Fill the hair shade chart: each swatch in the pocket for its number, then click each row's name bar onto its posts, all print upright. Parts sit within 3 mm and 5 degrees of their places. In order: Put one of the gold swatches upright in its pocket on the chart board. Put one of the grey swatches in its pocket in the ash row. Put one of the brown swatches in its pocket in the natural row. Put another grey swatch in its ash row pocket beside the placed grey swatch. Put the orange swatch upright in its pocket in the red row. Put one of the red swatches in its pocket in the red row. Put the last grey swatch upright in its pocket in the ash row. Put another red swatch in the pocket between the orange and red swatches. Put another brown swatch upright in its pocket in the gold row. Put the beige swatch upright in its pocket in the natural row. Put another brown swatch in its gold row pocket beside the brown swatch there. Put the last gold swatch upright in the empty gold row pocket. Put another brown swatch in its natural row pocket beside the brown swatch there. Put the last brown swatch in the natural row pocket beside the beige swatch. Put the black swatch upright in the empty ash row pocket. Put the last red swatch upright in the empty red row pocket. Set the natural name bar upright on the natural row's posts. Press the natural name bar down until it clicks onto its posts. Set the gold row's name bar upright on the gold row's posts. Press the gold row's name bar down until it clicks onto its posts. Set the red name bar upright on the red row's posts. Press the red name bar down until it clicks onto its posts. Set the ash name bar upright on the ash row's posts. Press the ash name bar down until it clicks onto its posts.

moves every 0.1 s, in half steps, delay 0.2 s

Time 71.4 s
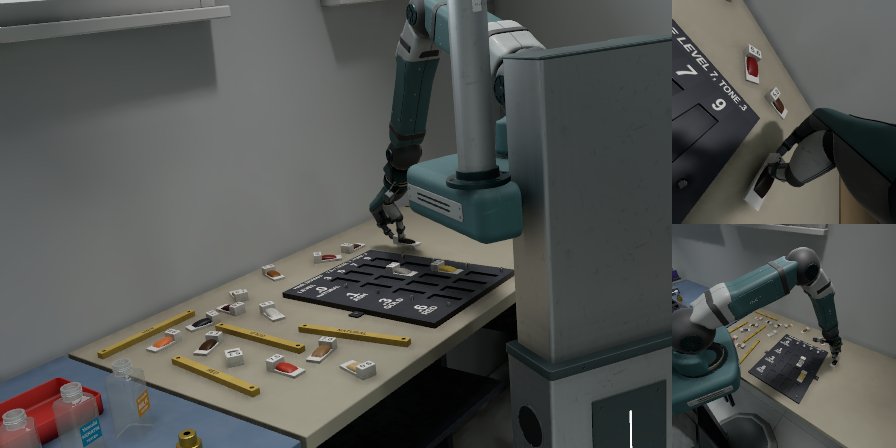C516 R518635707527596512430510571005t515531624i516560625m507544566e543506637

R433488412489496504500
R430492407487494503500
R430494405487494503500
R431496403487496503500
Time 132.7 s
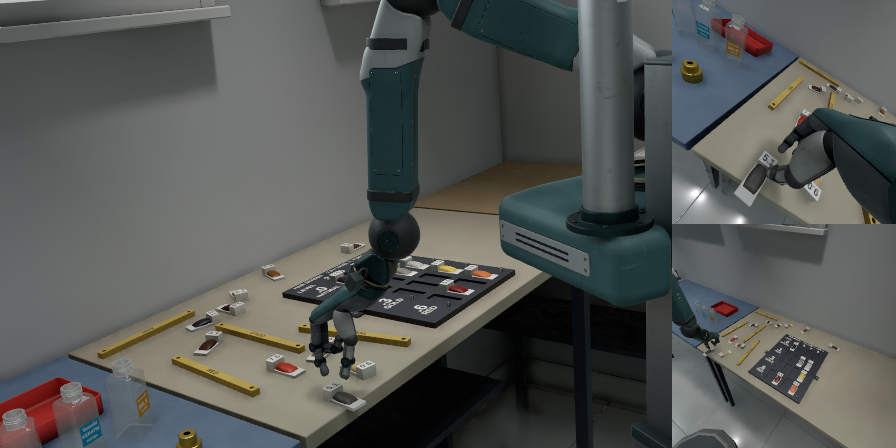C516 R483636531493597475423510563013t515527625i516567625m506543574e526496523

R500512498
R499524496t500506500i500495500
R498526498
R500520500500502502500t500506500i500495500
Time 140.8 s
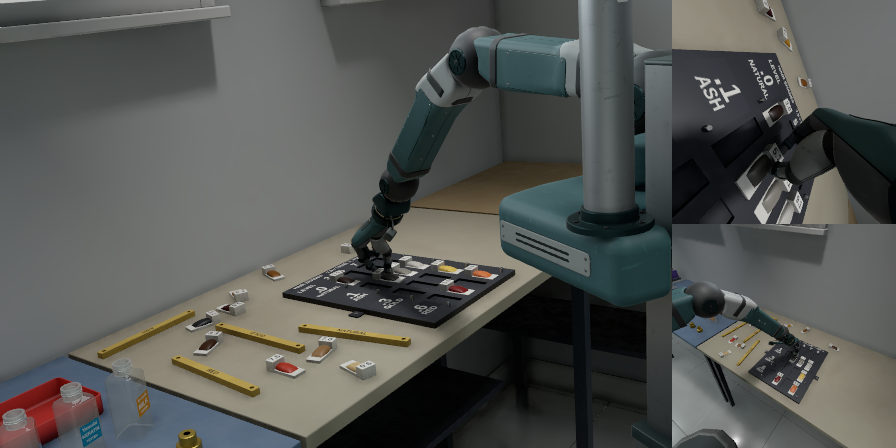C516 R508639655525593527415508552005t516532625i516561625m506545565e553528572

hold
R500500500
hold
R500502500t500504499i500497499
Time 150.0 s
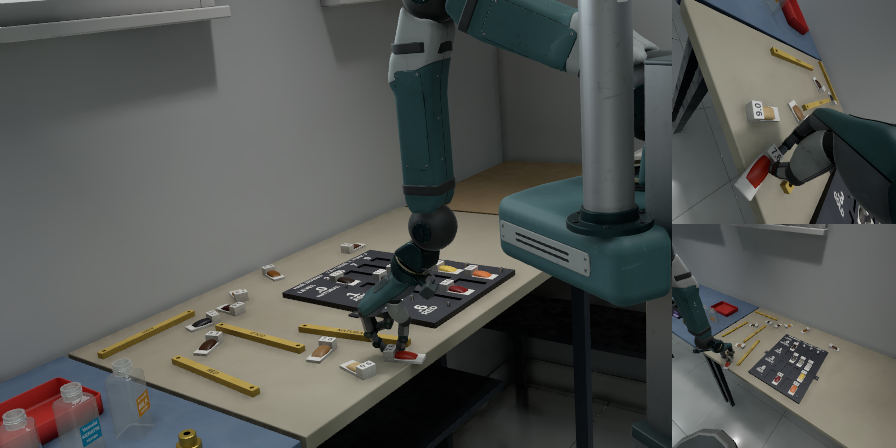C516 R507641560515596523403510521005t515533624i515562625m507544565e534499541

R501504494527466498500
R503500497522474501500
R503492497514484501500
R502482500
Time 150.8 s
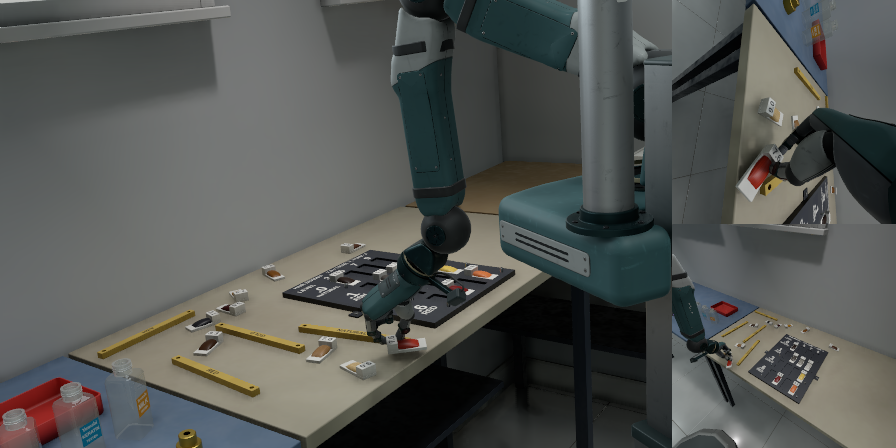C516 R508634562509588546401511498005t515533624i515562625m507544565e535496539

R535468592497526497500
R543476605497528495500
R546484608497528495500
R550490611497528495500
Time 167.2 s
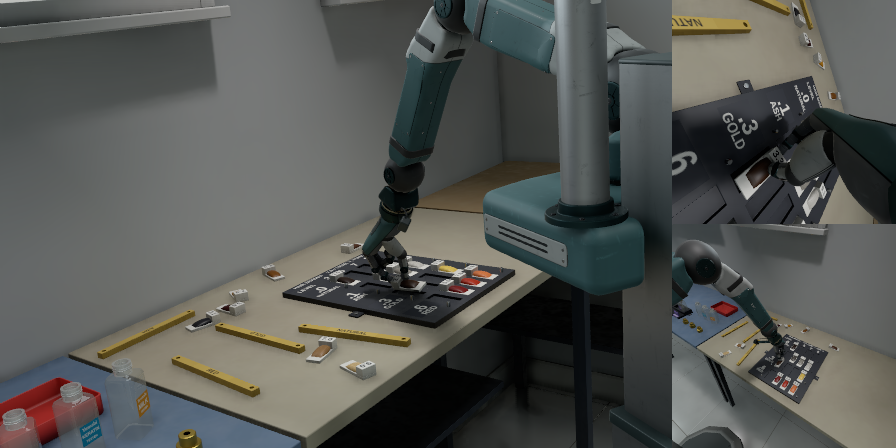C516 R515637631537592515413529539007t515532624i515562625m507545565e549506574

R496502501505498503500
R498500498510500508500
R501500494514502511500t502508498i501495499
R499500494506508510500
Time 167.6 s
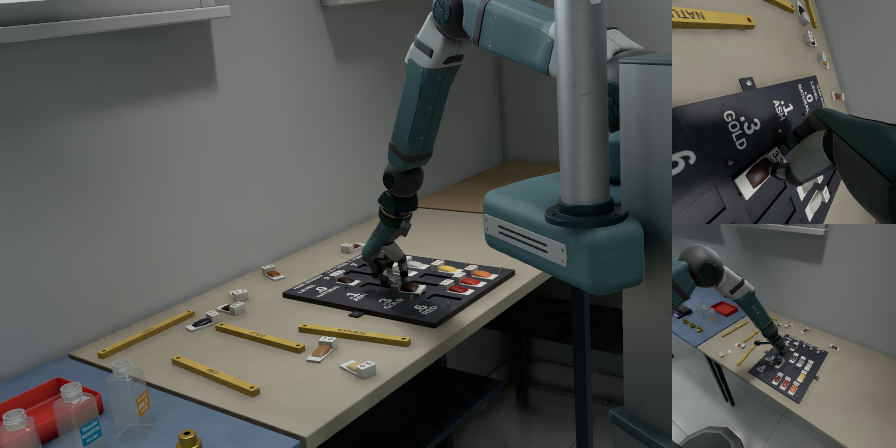C516 R514638631535592518412526539007t515531624i515562625m507545565e549507574

R495500493496512507500
R497502493501504504500
R501506494509494504500
R503508497514492503500
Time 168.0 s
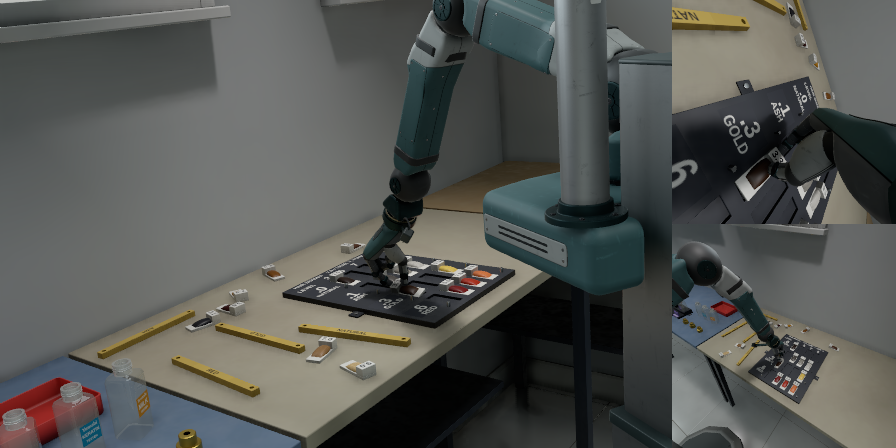C516 R514638630531593519413519545007t515531624i516562625m507545565e549506574

R504508499512494503500
R504508501512492501500
R504508501513490499500
R504506501508494500500
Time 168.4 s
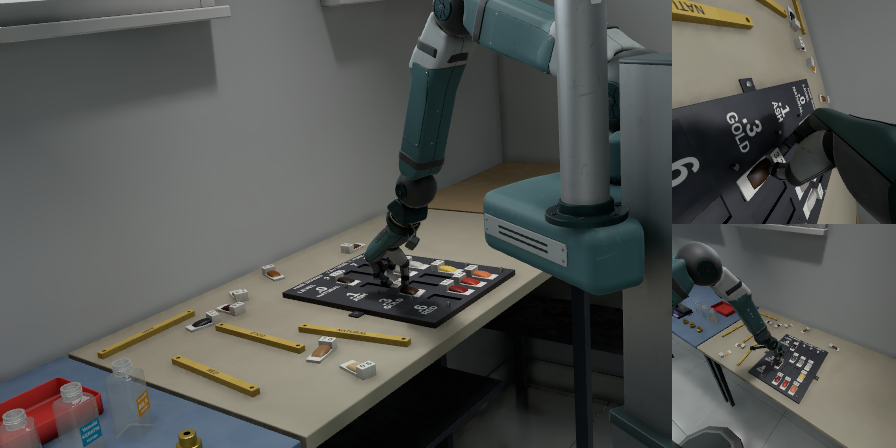C516 R515639630527591531410513541006t515532624i516562625m507545565e549507574

hold
hold
Rt501505499i500496499
Rt500502500i500499500
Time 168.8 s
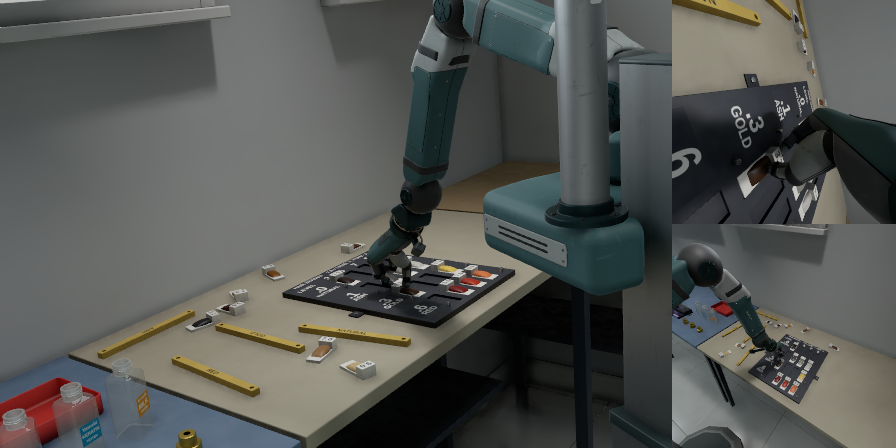C516 R515639631526590535409512539008t515531624i515563626m507545565e549507574

Rt500499500i500501500
Rt500497500i500503500
Rt500497500i500503500
hold
Rt501498500
hold
R500498500i500502500
R500486500
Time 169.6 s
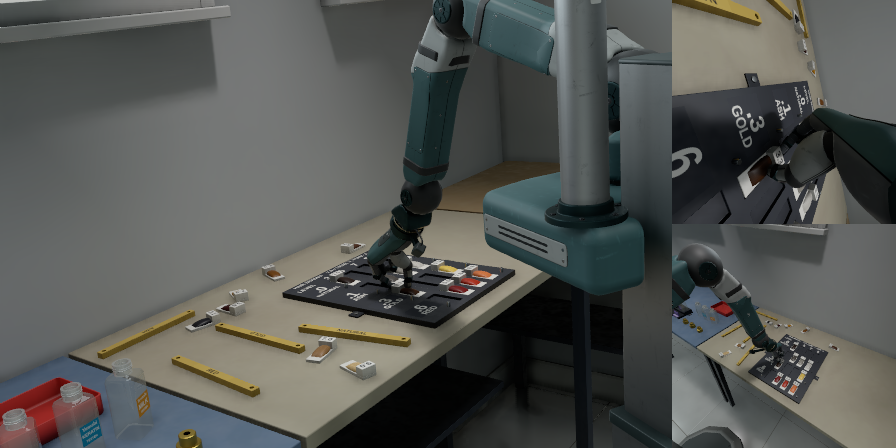C516 R515640631526590535409512539011t515528624i515565625m507545565e549507574

R498474498500498498500m500500501
R493470484497490493500t500499500m500500502
R485474464495482487500m500497505
R474478441491466476500m500498505
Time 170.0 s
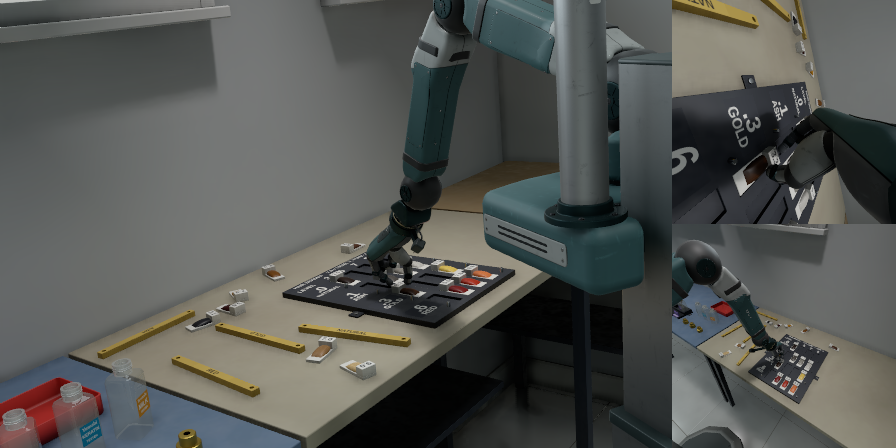C516 R515635629527590535408514536013t516528624i515567625m507545566e549503572

R467480417487452466500m500500503
R463486398484440460500m500500502
R462490390483432457500m500500502
R464492390481428457500
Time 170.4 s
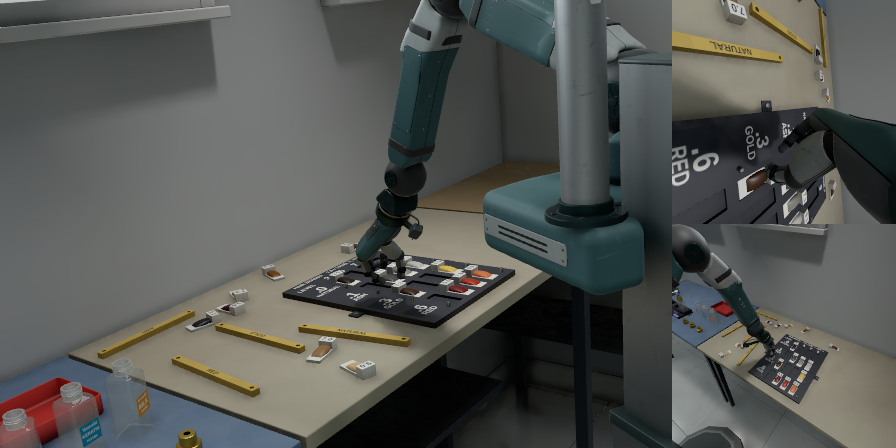C516 R509631615534586537406534508013t516527624i515567625m507543570e544496564

R468494391480426459500m500500502
R472496394478426460500m500500502
R475498396477426462500m500501502
R478500401475426464500
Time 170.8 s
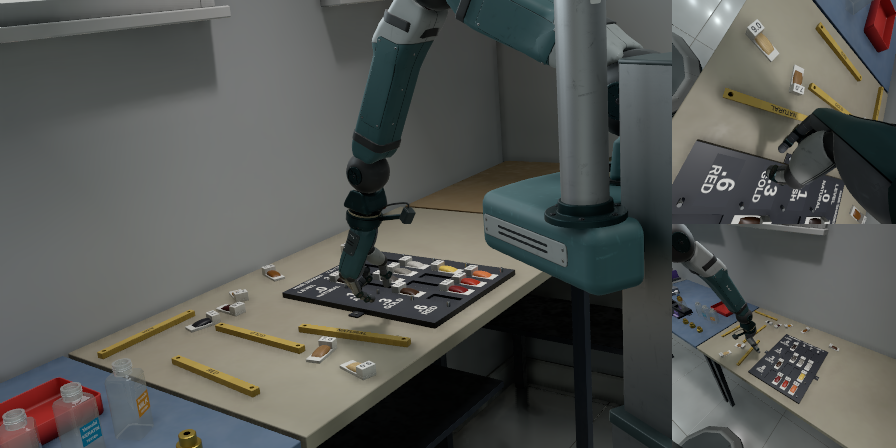C516 R502629589537580547437559449012t516527624i515567625m507542573e535495553

R484502404473426463500
R487504409471426465500
R488506412470428467500
R488508415466428466500
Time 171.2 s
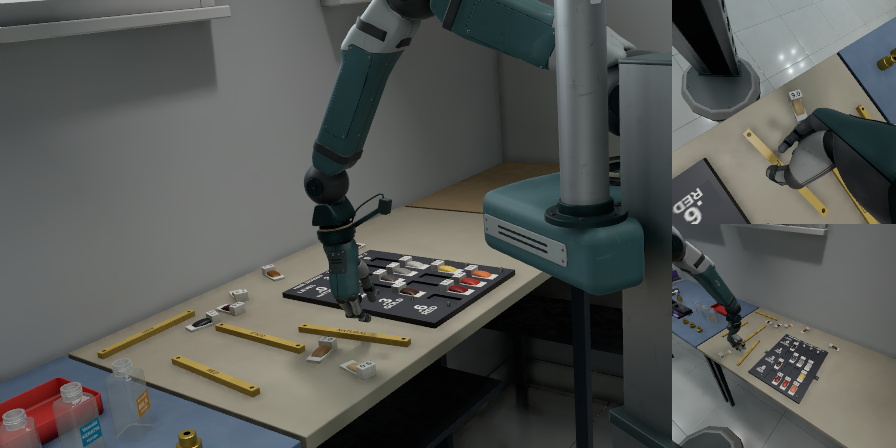C516 R498629571531581550484557419013t516527624i515567625m507543574e526499543

R489510420464430466500
R490514430466440470500
R492516443471450475500
R495518458476464480500
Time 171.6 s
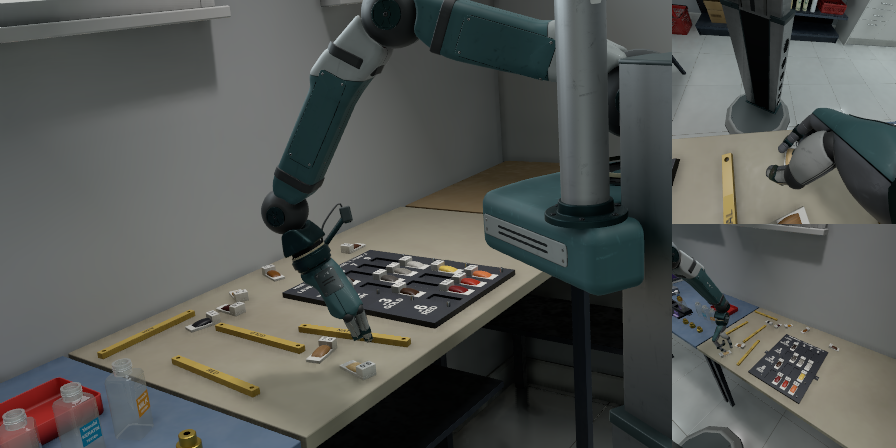C516 R495631551526586544542531415013t516527624i515567625m507543574e516510533

R498518473485476486500
R499514487491488494500
R498508498
hold
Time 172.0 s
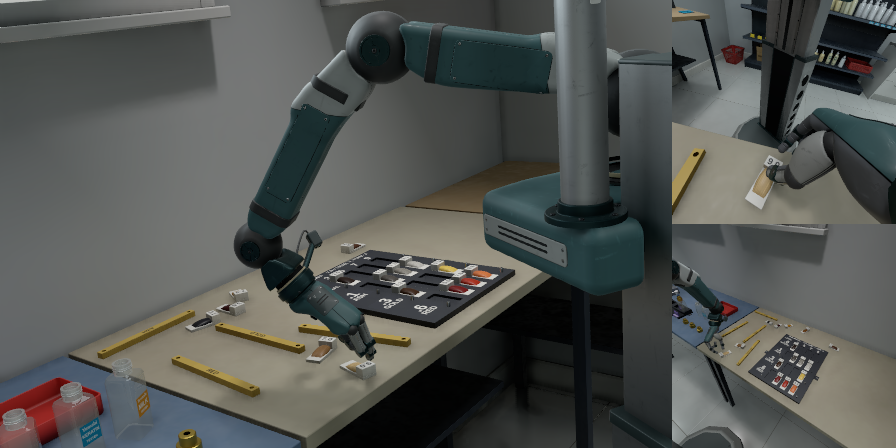C516 R493635542527589537566511425013t516527624i515567625m507543574e512518529

hold
hold
hold
R500514500500502498500
R498528502503504497500t500505500i500495500
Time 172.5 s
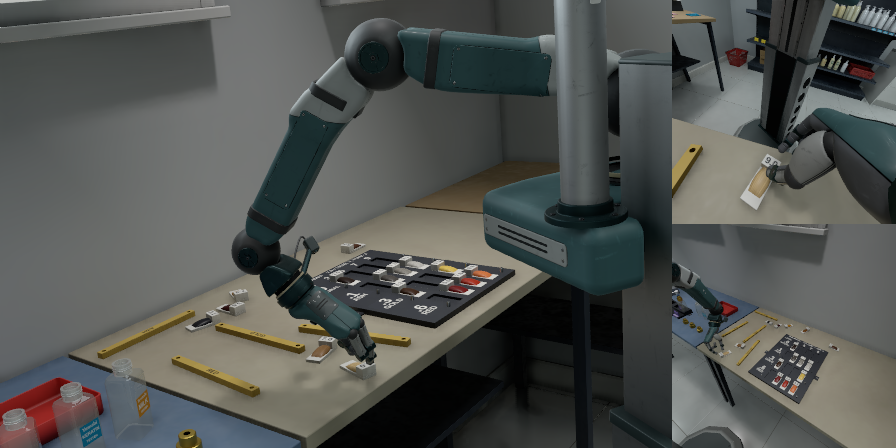C516 R493636543527589537565511425013t516527624i515567625m507543574e512519529

R498528502
R498520500t499505500i500495500
Rt499504500i500495500
R500502500t499500500i500499500
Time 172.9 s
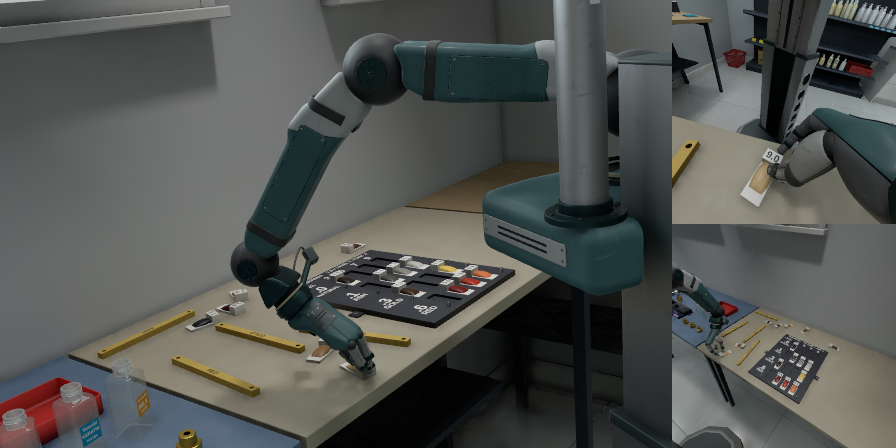C516 R493641543530588537564510424007t516531624i516563626m507543574e511525529

Rt500504499i500496499m500500499
Rt501506498i501494498m500500497
hold
Rt500507498i501493498m500500497
Rm500500497
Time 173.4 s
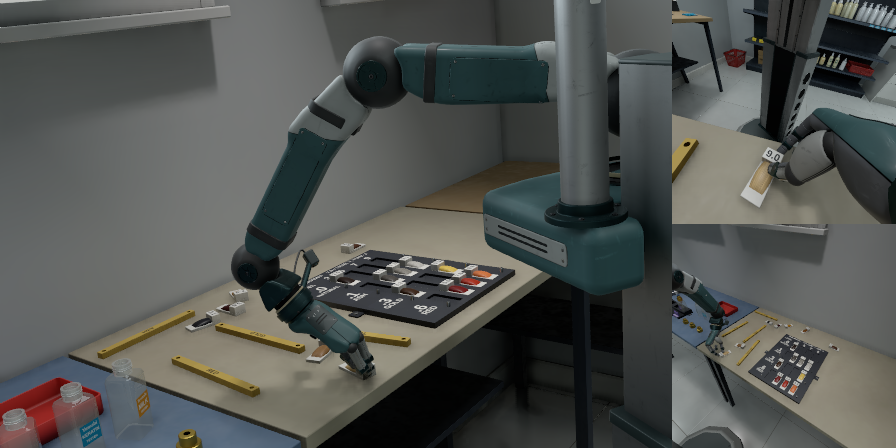C516 R493641543529588537564510424005t515532624i516561625m507544571e511525529

R500490500m500500497
R500482500502502500500t501507498m500500497
R502480500507510504500
R502482502517520508500m500500497
R499484506528534512500
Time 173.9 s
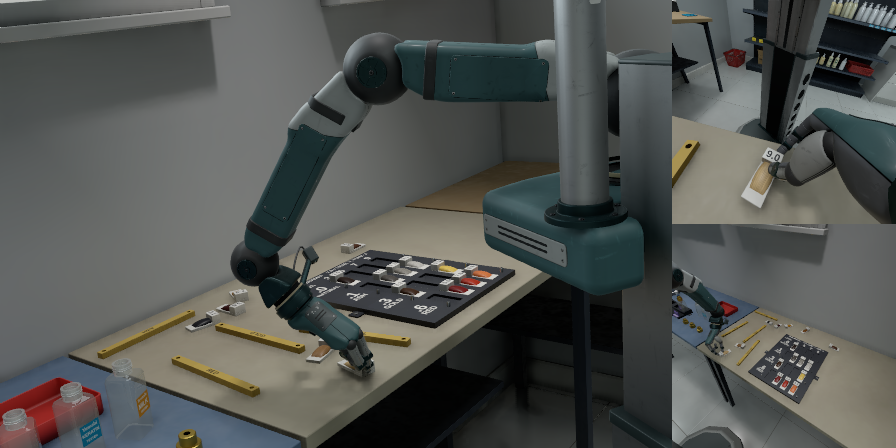C516 R493639543529588538563512423005t515532624i515561625m507544568e512522529

R499490506536546514500
R498492508539556519500m500501498
R497494512539564521500
R497496514536568522500
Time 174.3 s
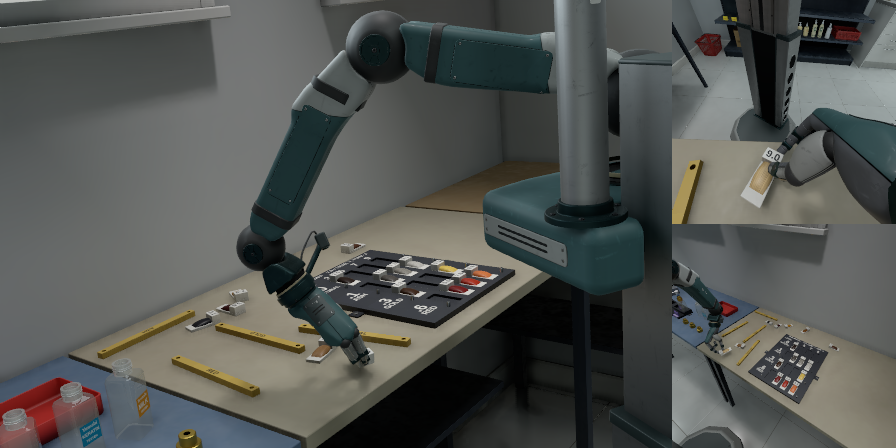C516 R493636544534581548537536414005t515532624i515561625m507544565e514513529

R497496516534572524500
R497496516530574523500
R499496516526574524500
R498496518523574525500
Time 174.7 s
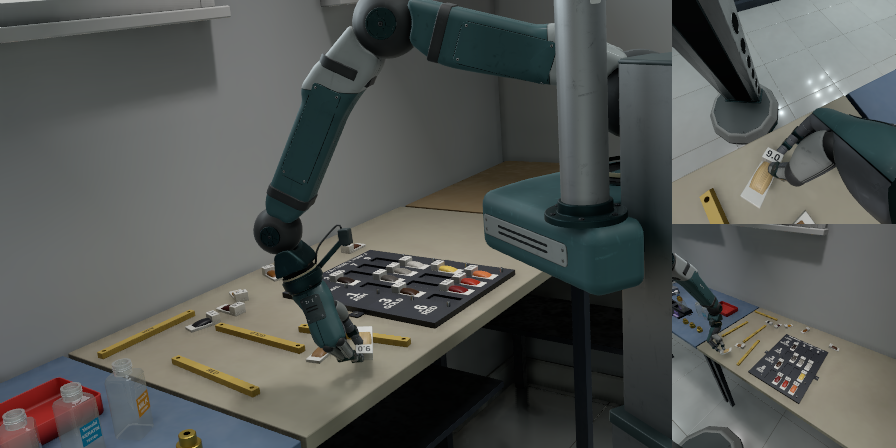C516 R492635547549574546477562425006t515532624i515561625m507545564e518506531

R499496516519574527500
R501498516515576526500
R502498517513576527500
R502496519510576529500
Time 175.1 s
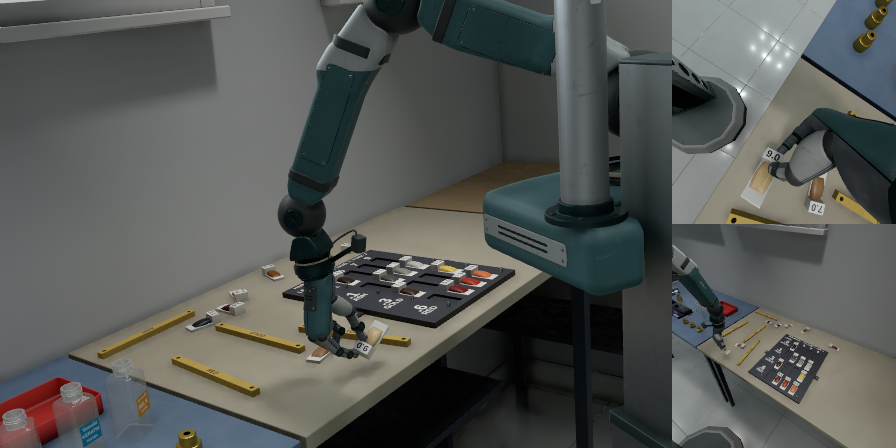C516 R492634550556578527431562462006t515532624i515561625m507545564e522499535

R502498517506576530500
R504500517503576531500
R506500518501574533500
R508500518497572534500
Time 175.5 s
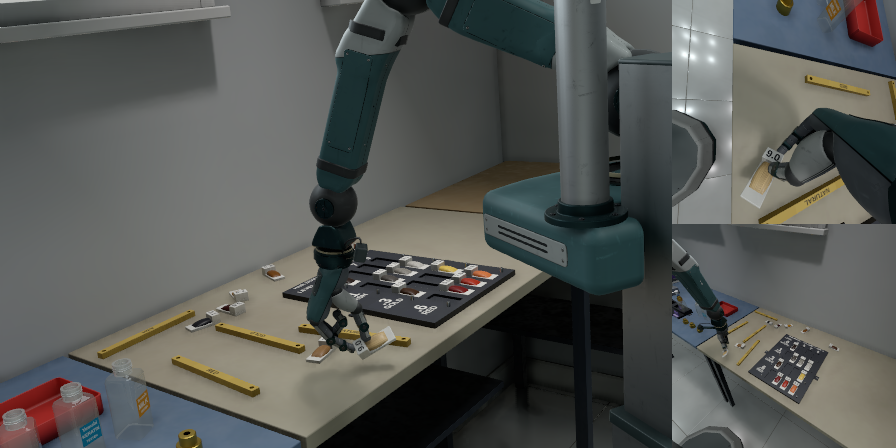C516 R492634552547588504412547506006t515532624i515561625m507545564e527493538

R509502516494572536500
R511504517492572539500
R511506517489572541500
R511510517486568544500
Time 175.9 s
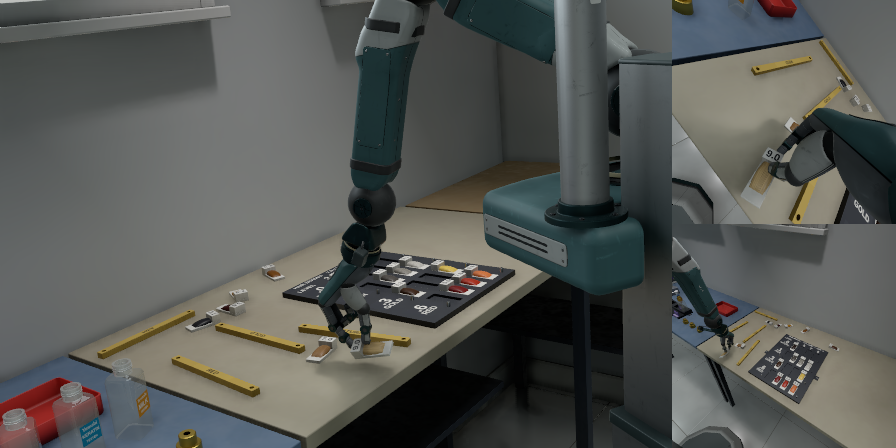C516 R493635555518597482420525554006t515532624i515561625m507545564e530492542

R511514515484564544500
R512520513486552538500
R509524508487538530500
R505522505492522519500
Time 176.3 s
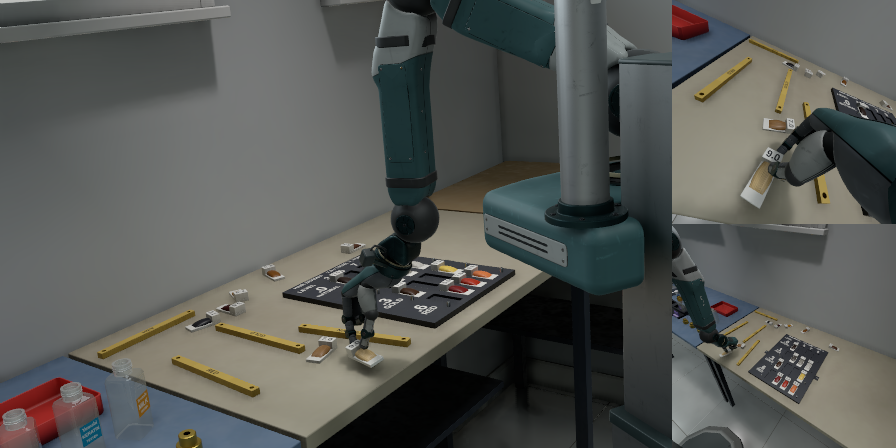C516 R494638558471592473453511588006t515532624i515561625m507545564e528500547

R502516502
R502508500
hold
hold
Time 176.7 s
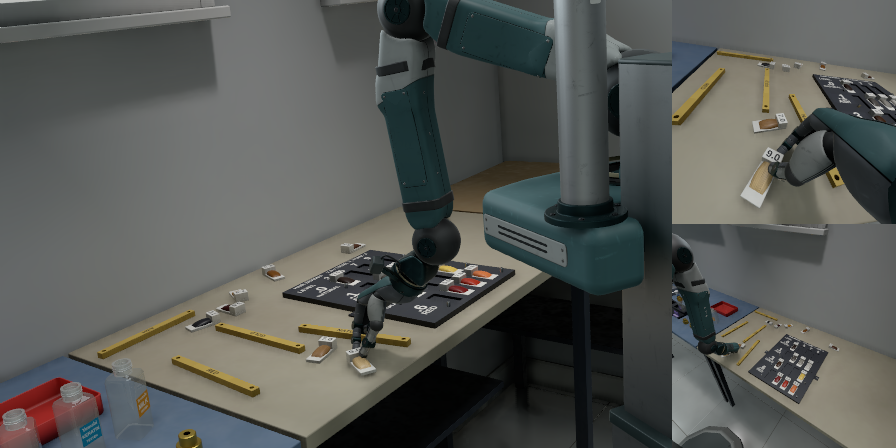C516 R494641559461588473461511592006t515532624i515561625m507545564e526505549

R500500502
R500500502500498498500
R498500500504492493500
R496500499507484487500
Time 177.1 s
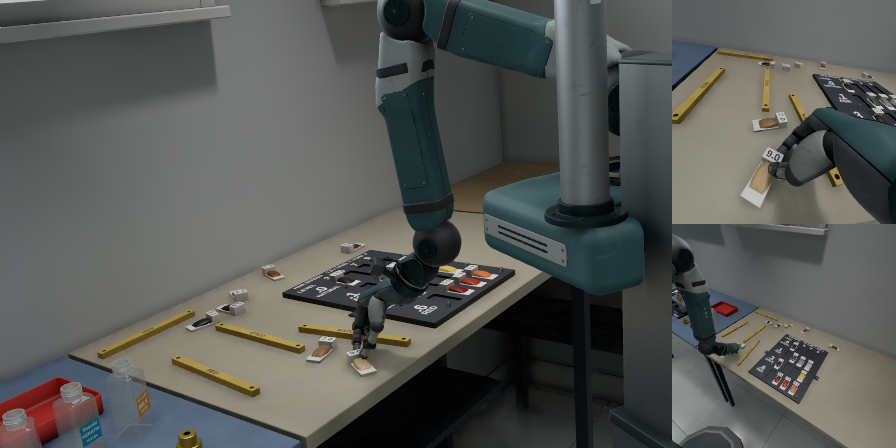C516 R494641559461588473461511591006t515532624i515561625m507545564e526505549

R494500499510474482500
R494500499513468478500
R496500499515464477500
R494500499515462479500
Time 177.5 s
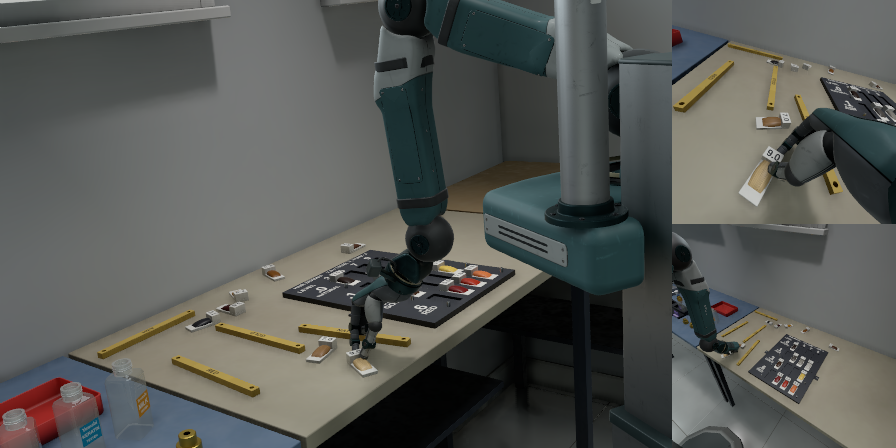C516 R493641559475593474449510585006t516532624i515561625m507545564e527502548

R495500497516462481500
R497502497516462483500
R497502497516462485500
R497502497517462487500
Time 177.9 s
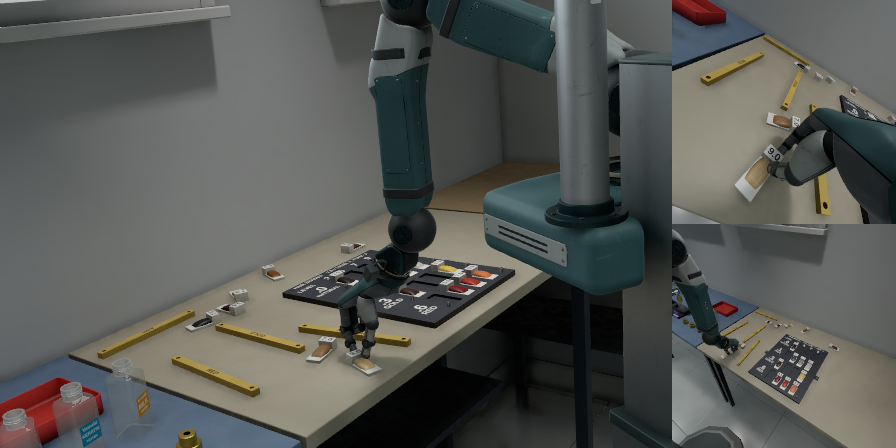C516 R493641559496598482428510569006t517532624i515561625m507545564e527500546

R497502495519462490500
R497502495519462490500
R497502495519460490500
R499502494520460492500
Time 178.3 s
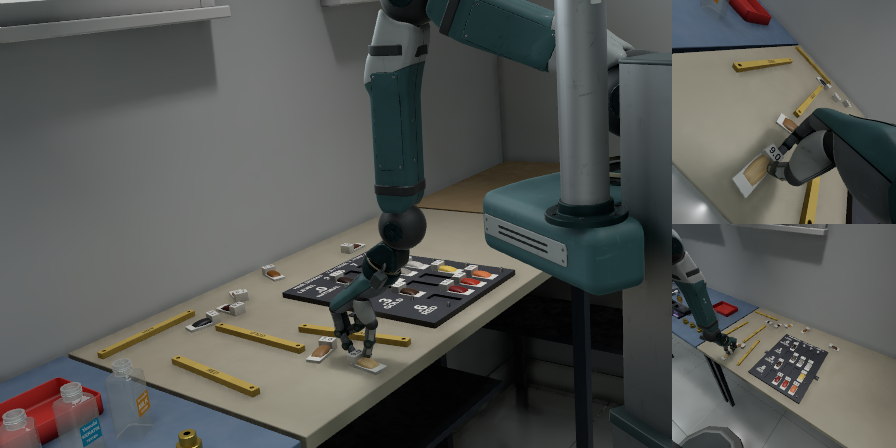C516 R493641559510599498411510544006t517532624i515561625m507545564e526499544

R499502494522462494500
R499502494522462494500
R501502494523462497500
R501502494523464499500
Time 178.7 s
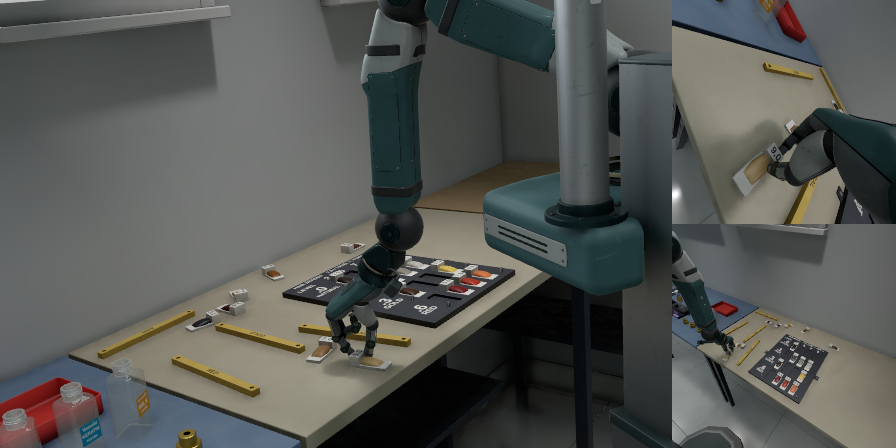C516 R493641558514598515403510521006t517532624i515561625m507545564e525499542

R501502494521468498500t498507499i501493498
R503500497518474500500
R502490498510486500500
R502478500
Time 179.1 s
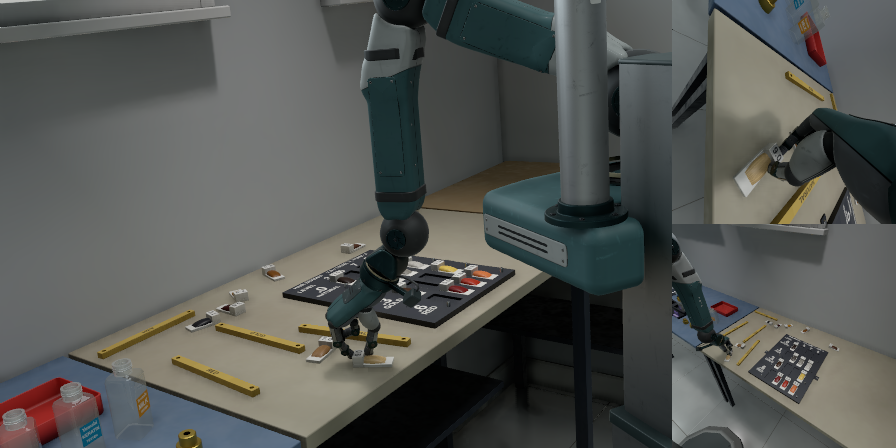C516 R493641558509594534401511497006t515532624i515561625m507545564e524500541

R500468500t501507498
R500462500
R500458500500500500500
R500460502t501506498i501494498
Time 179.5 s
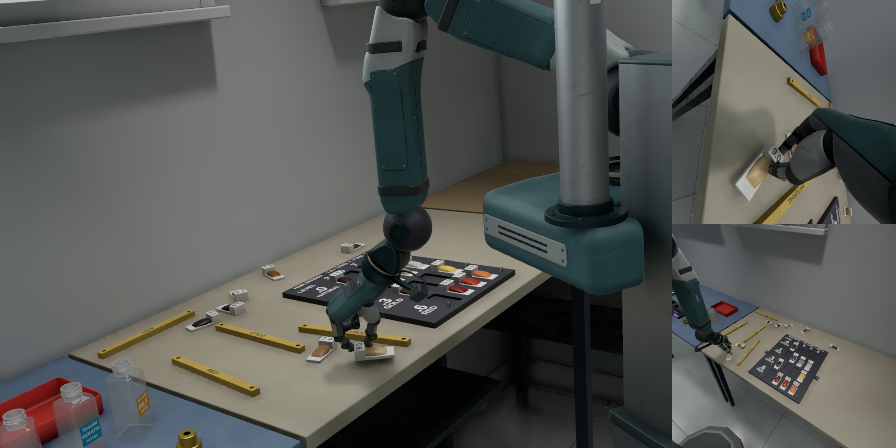C516 R493636558507593537401511493006t514532625i515561625m507545564e527494539

R500476500t501504499i501496499m499499502
hold
R500500502m500499503
hold
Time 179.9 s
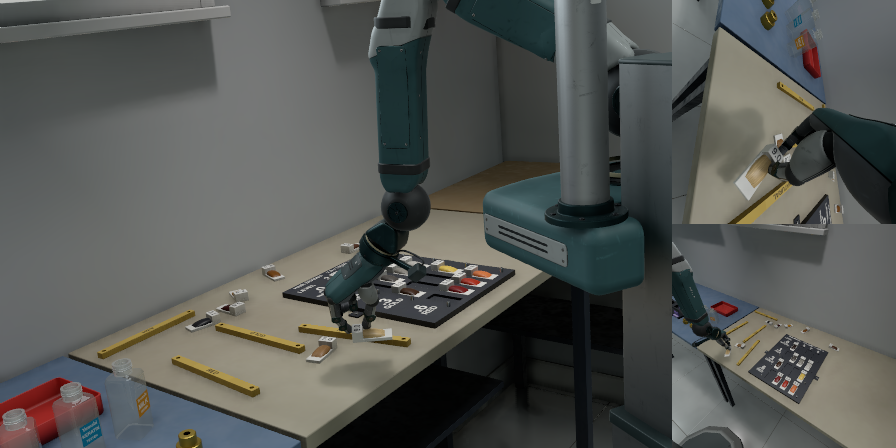C516 R493629558507593537401511493006t515532624i516561625m506544565e530489538

hold
hold
B503500500
B513500500
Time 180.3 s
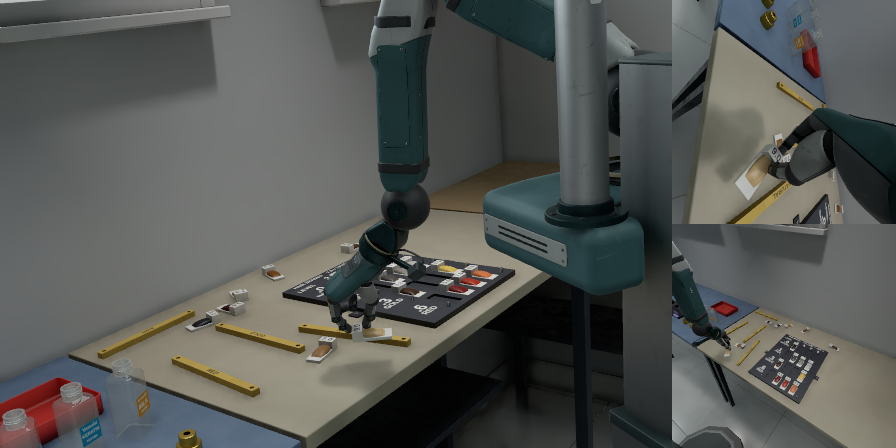C516 R493629558507592537401511493006t515531625i516561625m507544567e530489538

B528500500
B541500500
B551500500
B557500500
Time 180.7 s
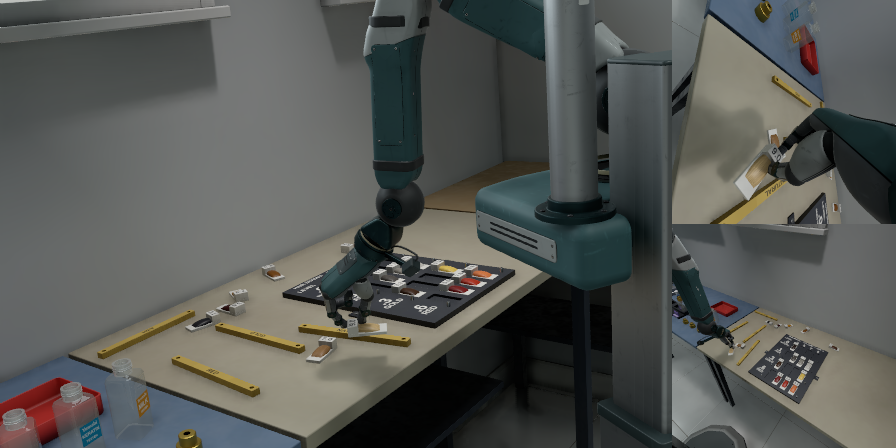C516 R489629568507592537401511493006t515531625i516561625m507544567e526489548

B559500501
B557500501
R500500500 B551500500
B541500500
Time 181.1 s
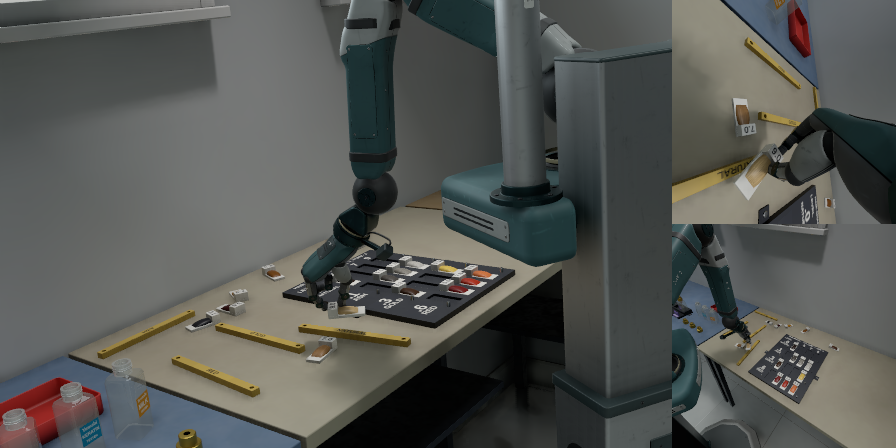C516 R480630592507593537401511493006t515531625i516561625m507544567e517489572

Rt502505499m500500501 B529500500
B515500500
hold
hold
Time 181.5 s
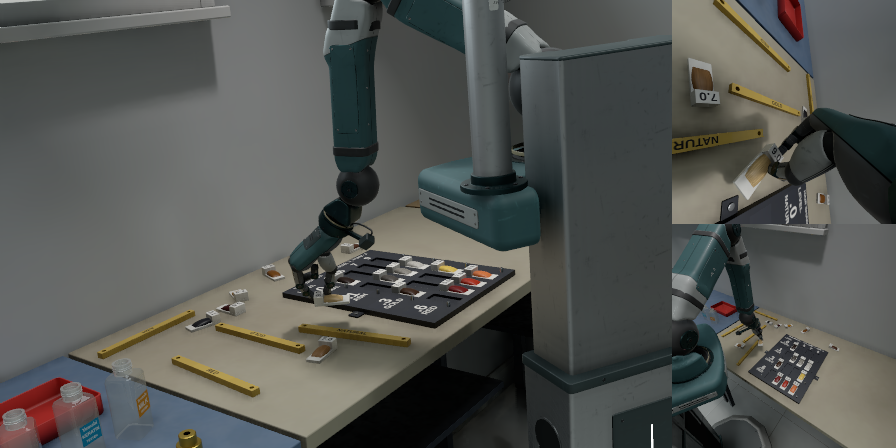C516 R475630605507593537401511493006t516532625i516561625m507543568e513489585

hold
hold
R501500504
R505494515500504500500
